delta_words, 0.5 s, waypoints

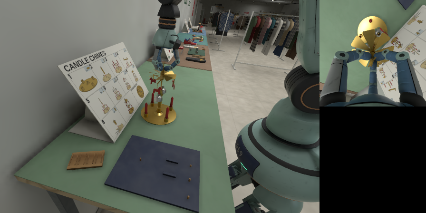R 28 204 582, 0 100 0, -99 0 13, 7, tips 0 -12 133, 9 6 132, -9 7 133. Base. Camera 423, 4 55 84, 100 -8 0

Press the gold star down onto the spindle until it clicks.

R down 10 open 2t500519484i478486477m523485475 B500500500
